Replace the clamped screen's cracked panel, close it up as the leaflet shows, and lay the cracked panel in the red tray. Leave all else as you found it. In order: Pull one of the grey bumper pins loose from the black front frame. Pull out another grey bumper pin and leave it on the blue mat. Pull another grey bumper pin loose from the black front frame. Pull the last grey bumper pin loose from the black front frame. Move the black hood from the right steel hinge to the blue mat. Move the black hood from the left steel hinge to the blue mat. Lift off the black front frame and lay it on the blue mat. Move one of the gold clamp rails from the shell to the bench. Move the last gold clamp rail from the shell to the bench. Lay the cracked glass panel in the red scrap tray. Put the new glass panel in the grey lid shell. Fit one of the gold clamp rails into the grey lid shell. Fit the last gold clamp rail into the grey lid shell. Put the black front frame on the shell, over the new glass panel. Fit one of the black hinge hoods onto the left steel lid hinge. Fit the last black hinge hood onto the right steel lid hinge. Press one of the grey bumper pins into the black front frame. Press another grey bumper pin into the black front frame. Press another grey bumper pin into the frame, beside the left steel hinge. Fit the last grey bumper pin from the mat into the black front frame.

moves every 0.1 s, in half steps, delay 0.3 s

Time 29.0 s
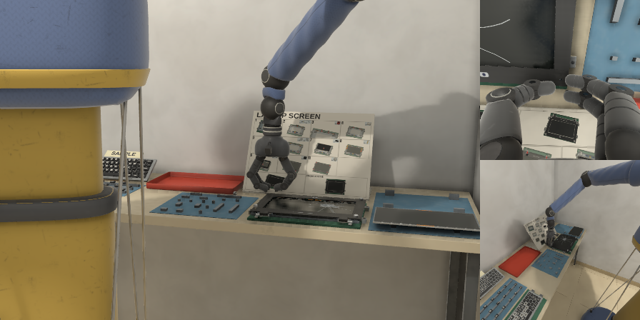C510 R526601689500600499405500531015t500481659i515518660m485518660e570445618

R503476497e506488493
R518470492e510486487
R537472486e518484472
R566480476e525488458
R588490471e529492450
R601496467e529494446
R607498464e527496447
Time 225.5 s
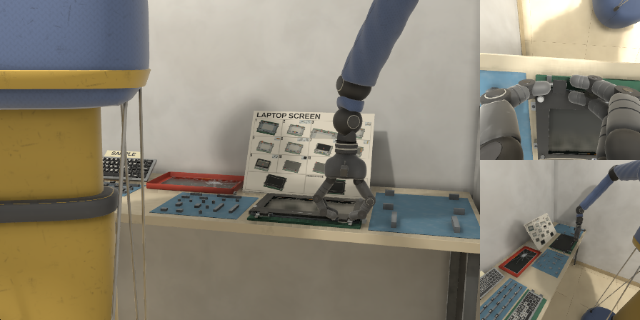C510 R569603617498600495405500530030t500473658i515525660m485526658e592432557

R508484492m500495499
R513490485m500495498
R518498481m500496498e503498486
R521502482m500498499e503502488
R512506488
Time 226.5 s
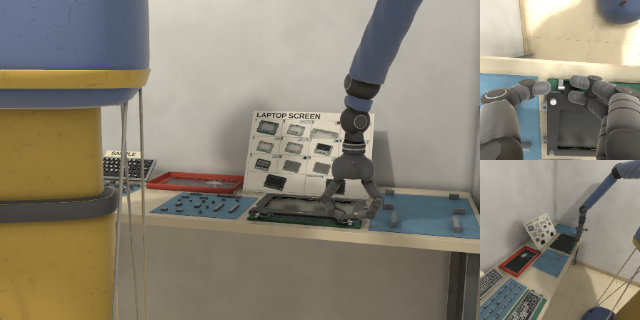C510 R574603613500600500405500530030t500473659i515525660m485525660e593428551

hold
R499490498m500501502
R503476501t500504500i500496500m500498502
R507462512t500505500m500496500
R515454524i500495500m500495500
R520468537t500503500i500495500m500495500
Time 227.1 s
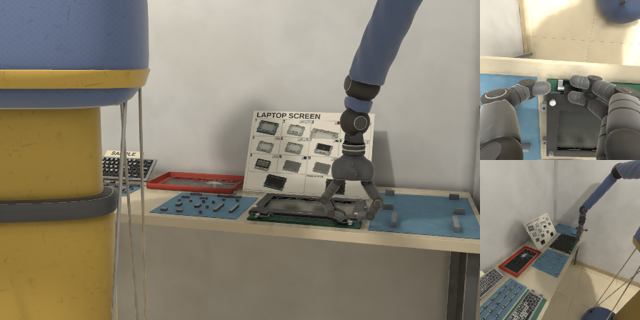C510 R573603613500600500405500530030t500473659i515525660m485525660e593428551

R523490542t500503500
R515510530t500499500i500500501m500499500
R507516512t500501499i500499500m500498499
R502510499t500499500m500499500
R499500498t500502499i500498499m500498499
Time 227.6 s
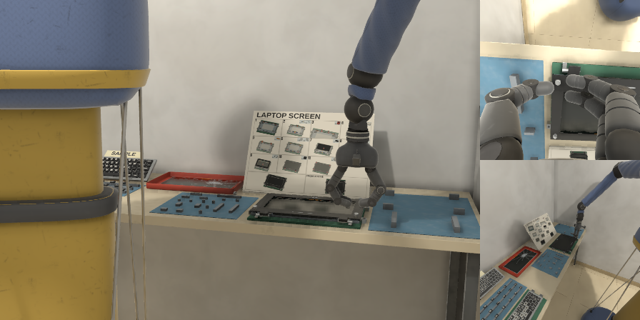C510 R578596621500600500405500530018t500479659i515519660m485519660e593427551

Rt500501500i500499500m500499500
Ri500500501m500500501
R501498497t500501501i500501501m500501501
R515500500
R526500500
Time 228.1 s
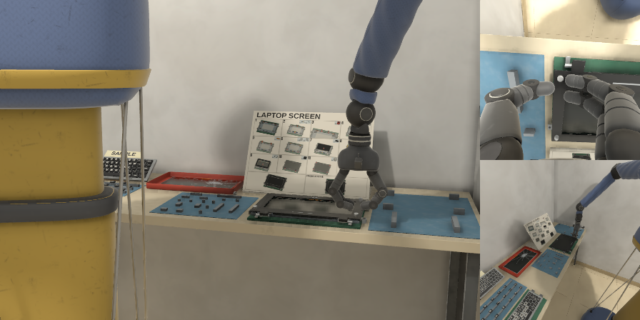C510 R579598622500600500405500530016t500480658i515517660m485517660e593429553

R520504500
R508506499
R497508499
R496506500
R495508498
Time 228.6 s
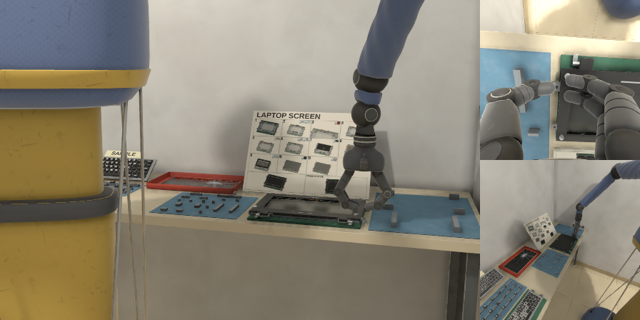C510 R583599623500600500405500530015t500481659i515518660m485518660e593429553

R497510497i500501501
R497512497i500502502
R497512497
Ri500503503
hold
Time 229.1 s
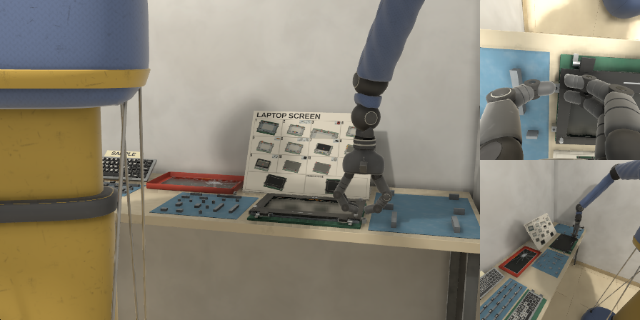C510 R583601623500600500405500530014t500481659i515516658m485518660e593430555

Ri500505505
hold
Ri500506506
R498498496i500507507
R498490496
R498484496i500508507
R496482495
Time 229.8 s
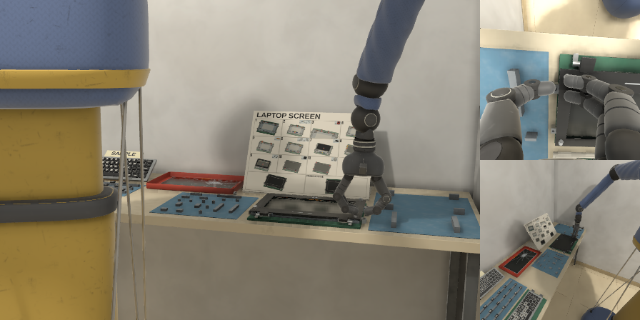C510 R583602623499600500405499530014t500481659i515515657m485518660e593431555

R484484494
R473486492i500498498
R478492494i500496496
Ri500496496
hold
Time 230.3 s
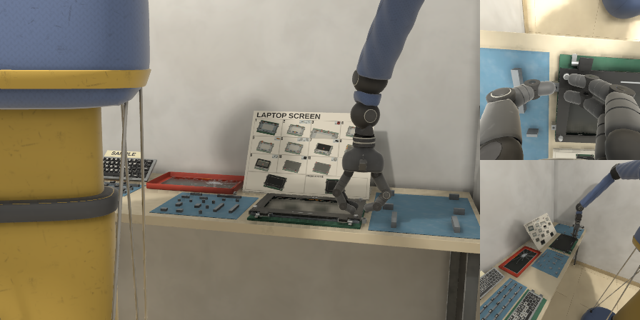C510 R582599623500600500405500530018t500481659i515523665m485518660e593429553

hold
R515498500
R529498501
R523502499
R508506499
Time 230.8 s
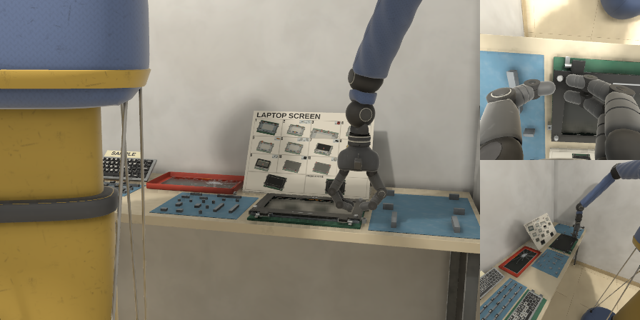C510 R579599622500600500405500530016t500481659i515519661m485518660e593429553

R497508499
R496506500
R495506498
R495508498
R495508498
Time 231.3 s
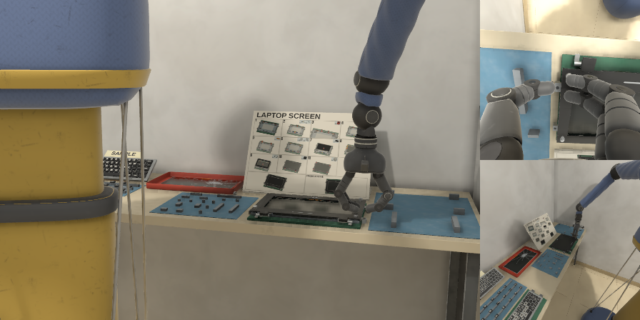C510 R583600623500600500405500530016t500481659i515519661m485518660e593429554

R497510499i500500501
Ri500501502
hold
Ri500502504
hold
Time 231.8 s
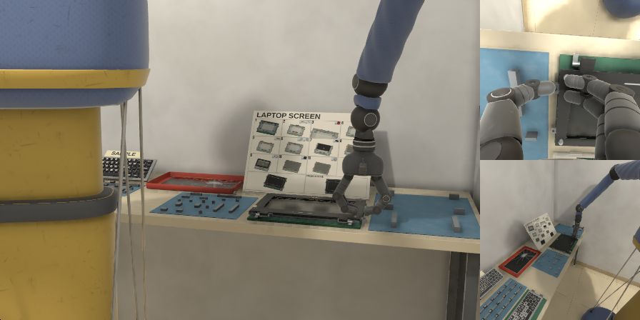C510 R582602623500600500405500530015t500481659i515517657m485518660e593430555

R501504497i500503505
R501496497
R501488497i500504506
R501478508i500504505
R503470523
R507466547i500500499
R514470566i500498498
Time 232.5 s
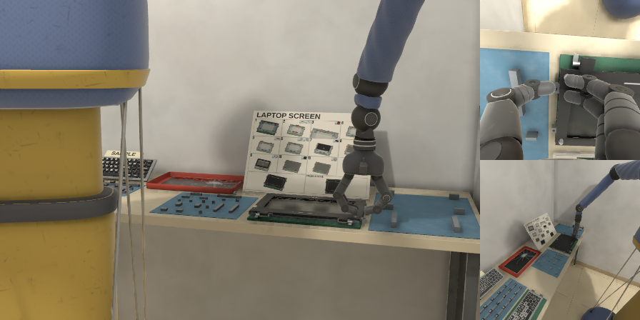C510 R583602623499600500405500530015t500481659i515517659m485518660e593430555

R520482585i500498498
R521492593i500499499
R522496600i500499499
R521496598
R521496593
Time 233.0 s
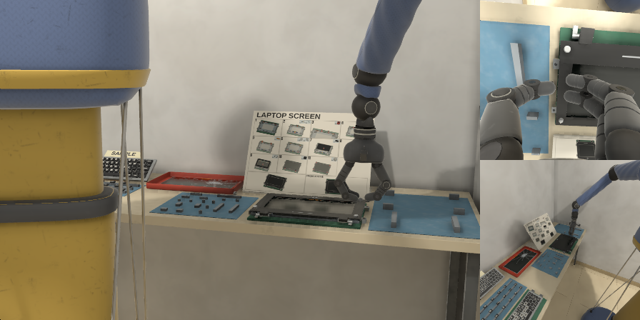C510 R585595634500600500405500530016t500481659i515519662m485518660e592432559

R519496583e482534569
R515500563
R511504550
R503510527
R501514506
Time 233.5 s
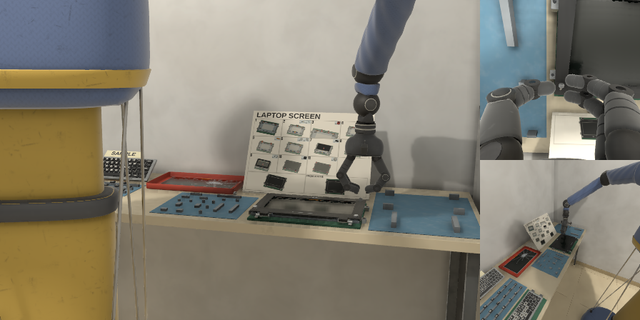C510 R592596661499600500405499530015t500481659i515518661m485518660e589442574

R499508498
hold
hold
hold
R522502510
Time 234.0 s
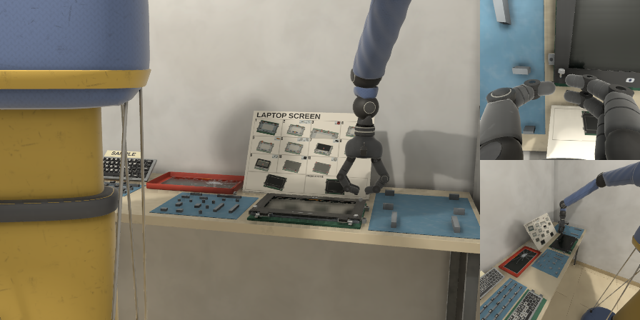C510 R594599668500600500405500530015t500481659i515518661m485518660e587446581

R543508523
R535510520
R512508508
R499502498
R496500495
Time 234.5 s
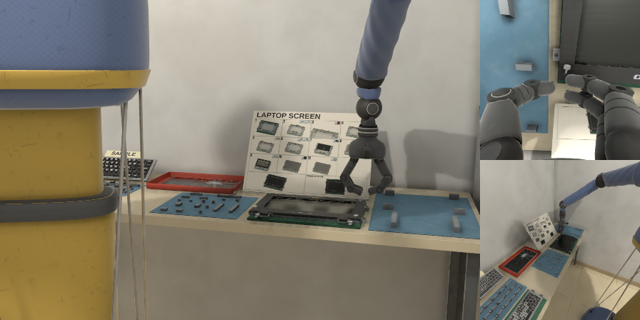C510 R597599670500600500405500530015t500481659i515518661m485518660e586447584

R495498493
R495496493
R497494493
R497494493
R496494491
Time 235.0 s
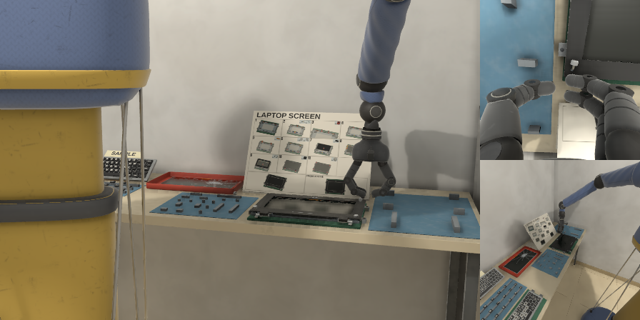C510 R600602671500600500405500530015t500481659i515518661m485518660e585448585

R496494491
R496494491
R495494493
R496498495
R497500497
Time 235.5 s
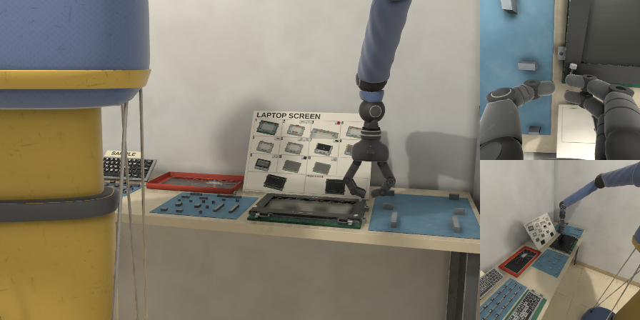C510 R599601670500600500405500530015t500481659i515518660m485518660e586447584

R497502497
R499502498
R499502498
R498502496
R497502497
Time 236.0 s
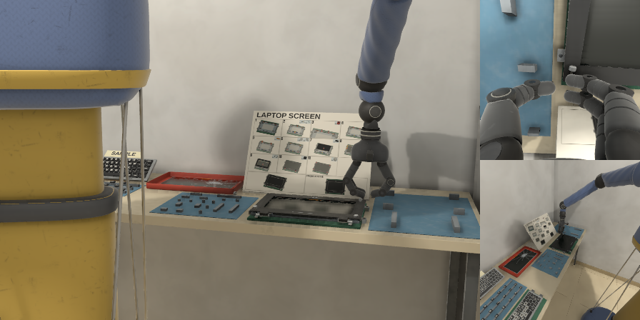C510 R599602669500600500405500530015t500481659i515518660m485518660e586447583

R497502499
R497500499
hold
hold
R498490496
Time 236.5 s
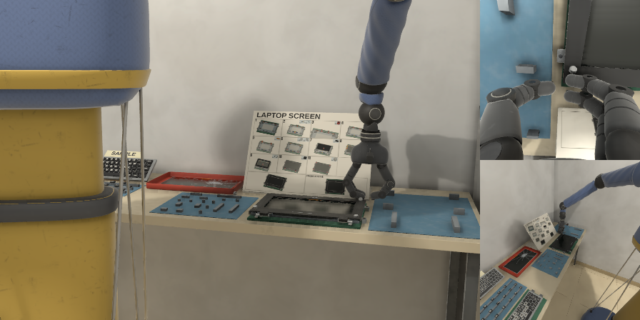C510 R599603669500600500405500530015t500481659i515518660m485518660e586448584

R498482496
R499476498
R495478498
R478482494
R464488492
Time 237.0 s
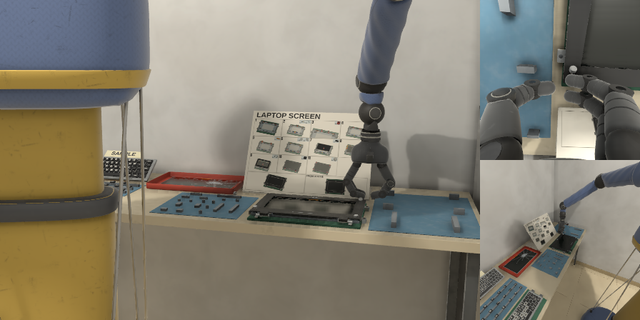C510 R599602669500600500405500530015t500481659i515518660m485518660e586448583

R469492494
hold
R497496497
hold
R504498498
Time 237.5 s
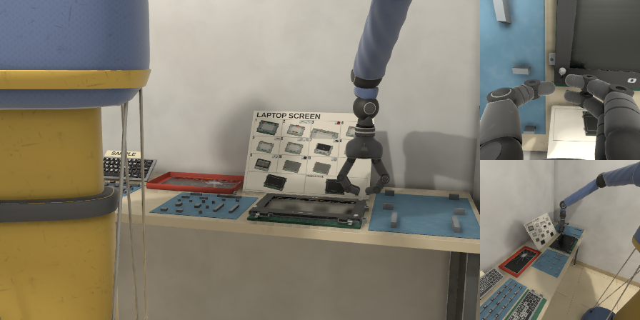C510 R594599668500600500405500530015t500481659i515518660m485518660e587446581

R528500503
R547502508
R537504506
R513506501
R499504498
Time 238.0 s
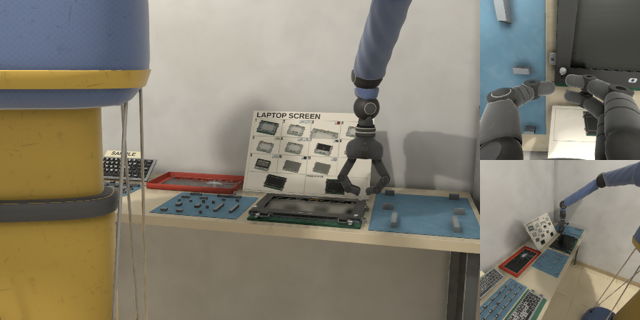C510 R595599668500600500405500530015t500481659i515518660m485518660e587446582

R497502497
hold
R496496495
R494494496
R494496496
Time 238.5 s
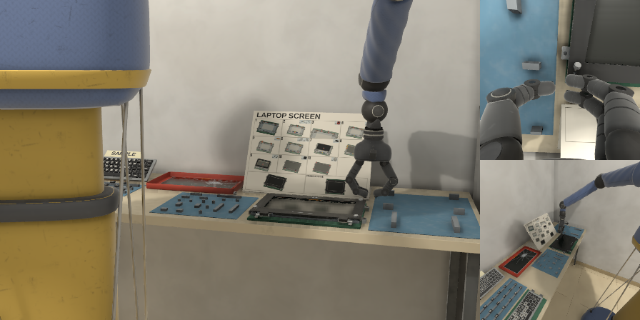C510 R601601670500600500405500530015t500481659i515518660m485518660e586448583

R494496496
R493494494
R491494495
hold
R495498498
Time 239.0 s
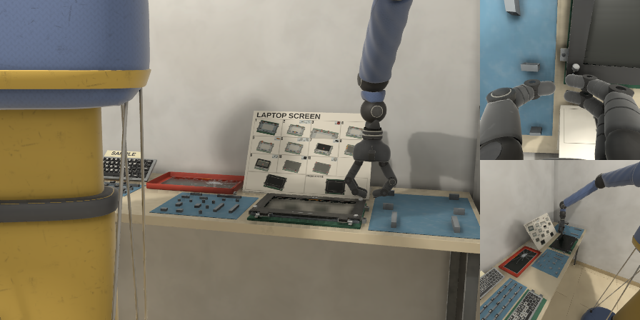C510 R600601669500600500405500530015t500481659i515518660m485518660e586448583

R497500497
R497502497
R499502498
R499502498
R498502496
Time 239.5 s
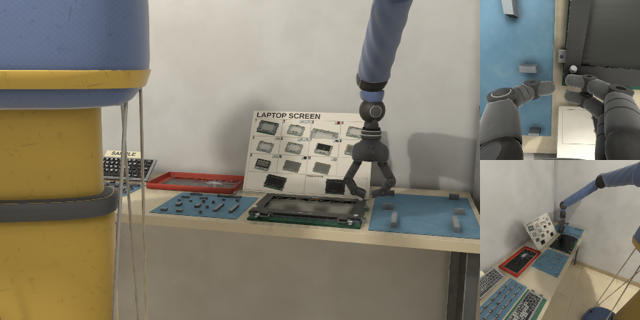C510 R599601669500600500405500530015t500481659i515518660m485518660e586448583

R497502497
R497502499
hold
hold
hold
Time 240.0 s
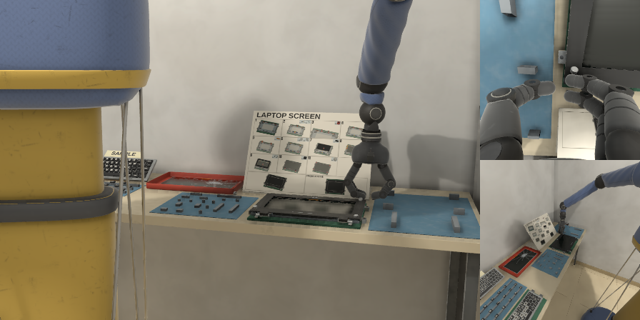C510 R599603669500600500405500530015t500481659i515518660m485518660e586448583

R498496496
R498492496
R498486496
R499480498
R497478499
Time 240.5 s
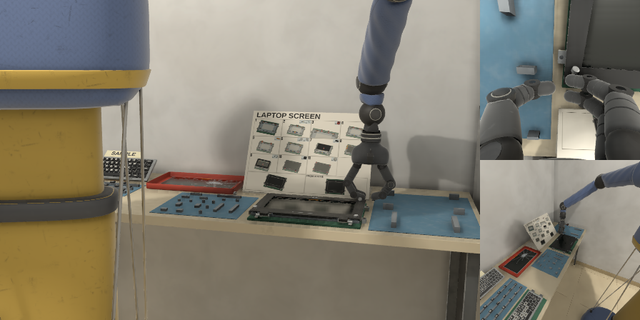C510 R599603669500600500405500530015t500481659i515518660m485518660e586449583

R486480497
R465484495
R463488496
hold
R495496498
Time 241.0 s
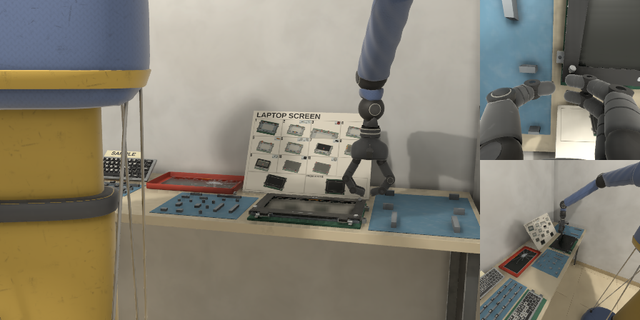C510 R597599668500600500405500530015t500481659i515518660m485518660e587447582

hold
hold
R516502512
R531506526e485518541
R525508522
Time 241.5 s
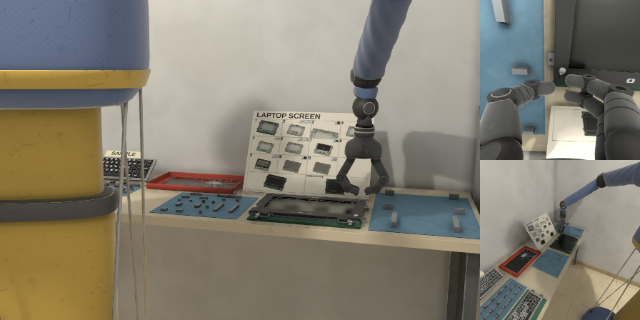C510 R594599668500600500405500530015t500481659i515518660m485518660e587446581

R508506508
R500506496
R498502495
R498498495
R497494493
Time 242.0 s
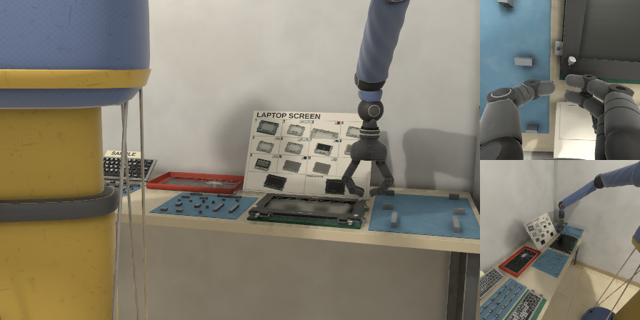C510 R599601672500600500405500530015t500481659i515518660m485518660e585448585

R499494492
R498494490
R498494490
R499492492
R499494492
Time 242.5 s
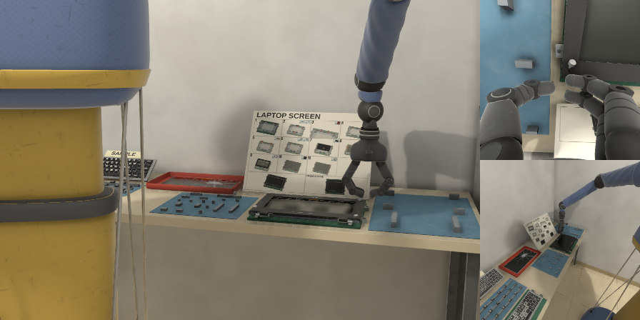C510 R598601671500600500405500530015t500481659i515518660m485518660e585448585

R499496492
R497498493
R498500496
R499502498
R497502499
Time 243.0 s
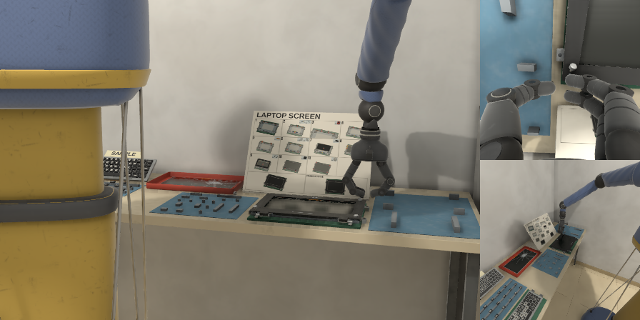C510 R599601669500600500405500530015t500481659i515518660m485518660e586447583

R497502497
R497502497
R498502496
R499500498
R499500498
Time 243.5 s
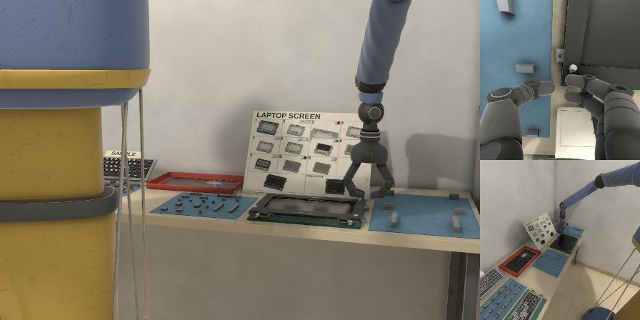C510 R598603669500600500405500530015t500481659i515518660m485518660e586448584

hold
hold
hold
R498490496i500501500
R498482496
R497476499
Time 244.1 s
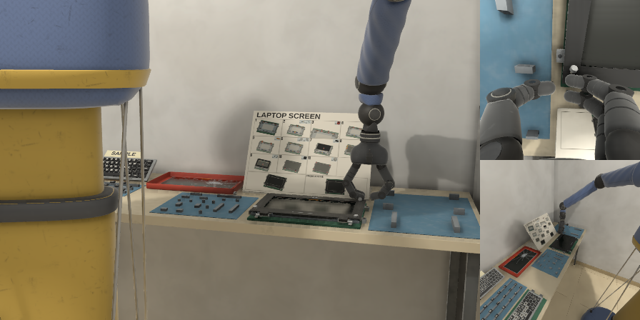C510 R598603669500600500405500530015t500481659i515518660m485518660e586448584

R495476498
R480480494
R466488491
R471492493
R488494497
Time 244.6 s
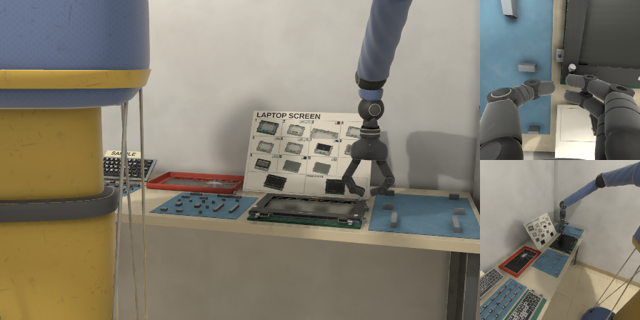C510 R598600669500600500405500530015t500481659i515518660m485518660e586447582

hold
hold
R523502512
R541506524
R532508519
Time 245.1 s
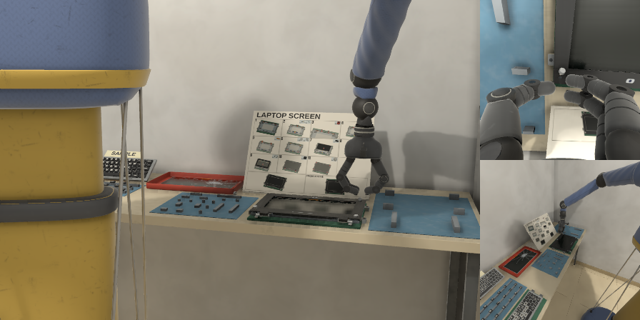C510 R594599668500600500405500530015t500481659i515518660m485518660e587446581

R511506506
R501504497
R496502495
R495498493
R495496493
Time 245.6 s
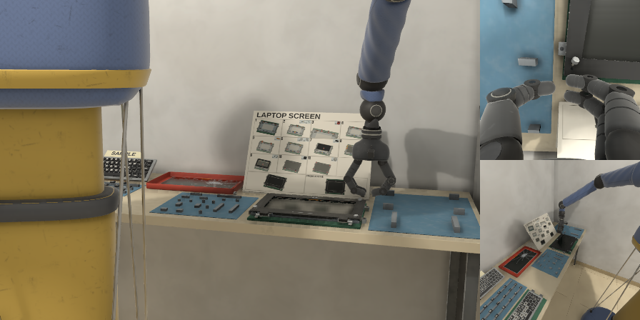C510 R600601672500600500405500530015t500481659i515518660m485518660e585448585

R497494493
R496494491
R496494491
R496494491
R496494491
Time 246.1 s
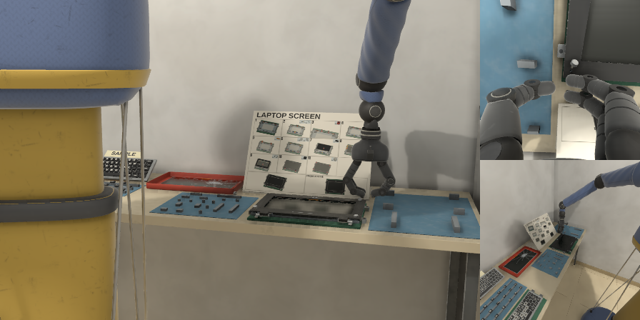C510 R599601671500600500405500530015t500481659i515518660m485518660e585448584

R497496493
R496498495
R497500497
R497502497
R499502498
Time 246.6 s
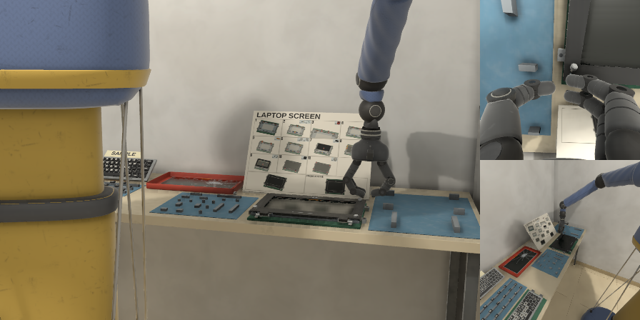C510 R599601669500600500405500530015t500481659i515518660m485518660e586447583

R499502498
R499502498
R497502497
R497500497
hold
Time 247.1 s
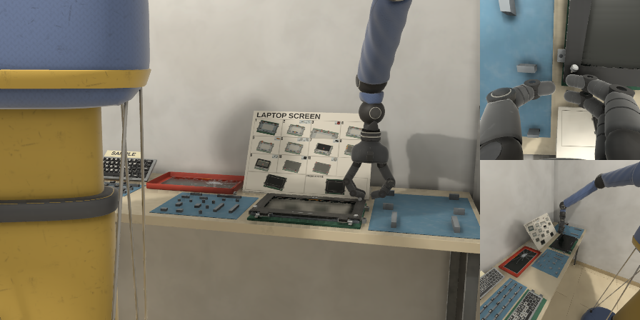C510 R599602669500600500405500530015t500481659i515518660m485518660e586448583

R499498498
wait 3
R499488498
R499482498
R497478499
R494478496
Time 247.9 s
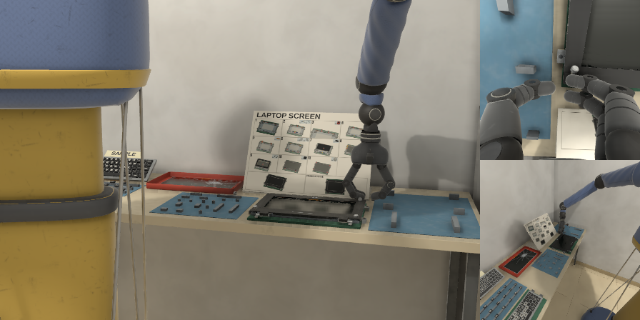C510 R599603669500600500405500530015t500481659i515518660m485518660e586449584

R478482494
R464488492
R469492494
R487494495
hold
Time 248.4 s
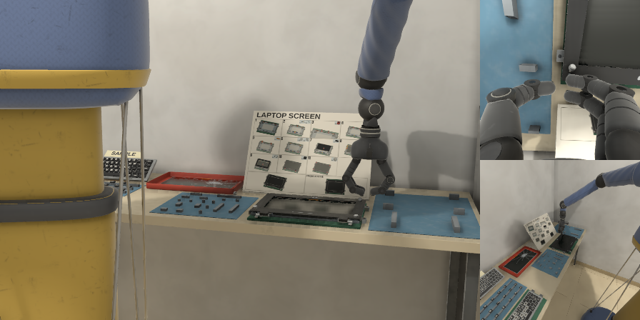C510 R598600669500600500405500530015t500481659i515518660m485518660e587446582

hold
R498496496500496500500t500498500i500501500m500501500
R496498491500490500500
R492498482500480500500
R491498475500472500500
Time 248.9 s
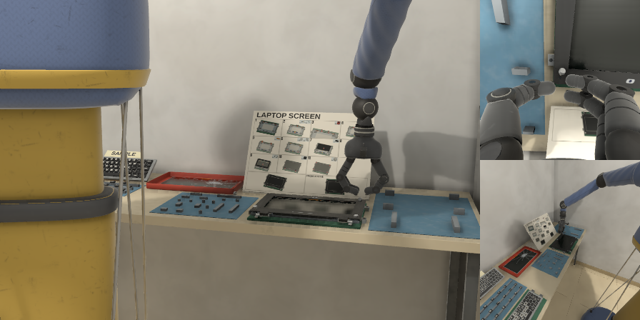C510 R594599668500600500405500530015t500481659i515518660m485518660e587446581

R491498474502470499500
R491500474500470500500
R490500478500476500500
R492500486500484500500
R497498493
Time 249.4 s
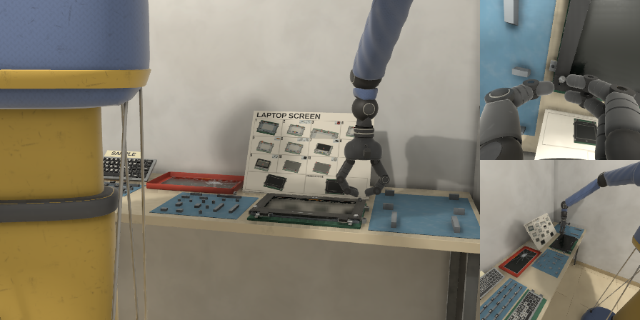C510 R592599664500600500401500512018t500479659i515519660m485519661e588444578

hold
hold
hold
R498502496
R498508496
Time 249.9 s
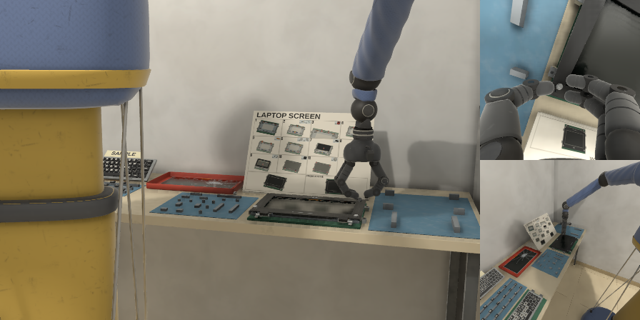C510 R591600661500600500400500499018t500479659i515519660m485519661e588444576

R497512497
R497510499
R497508499
R497504499
R497502499
R497502499m500501500
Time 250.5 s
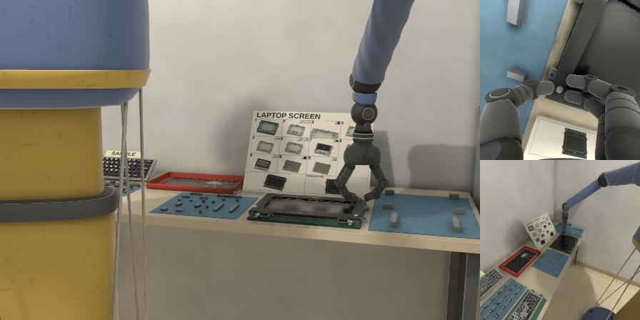C510 R591602661500600500400500499018t500479659i515519660m485519661e588445577

hold
hold
hold
hold
Rt500505500i500496500m500496500
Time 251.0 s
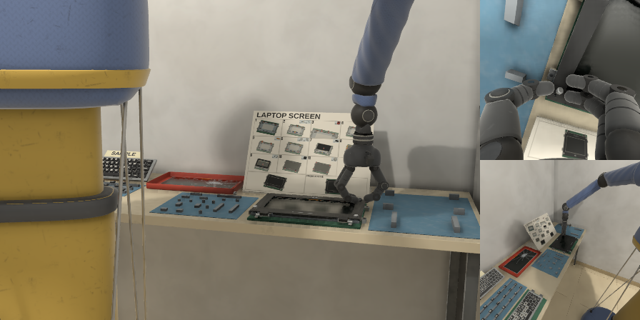C510 R591603661500600500400500499018t500479658i515519660m485519660e588446578

hold
Ri500496500m500496500
Rt500503501i500496501m500496501
Ri500496501m500496501
Rt500503501i500496501m500496501
Rt500504500i500495500m500495500
Rt500499500i500495500m500501500
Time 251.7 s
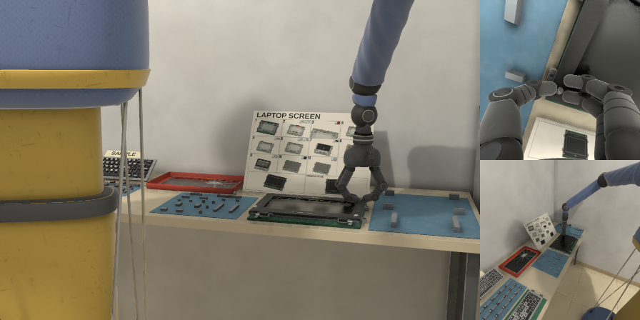C510 R591604661500600500400500499008t500484658i515514659m485514659e588446578

Rt500500499i500501500m500499500
Rt500501499i500501499m500498499
Ri500502500
hold
R498498496i500499500
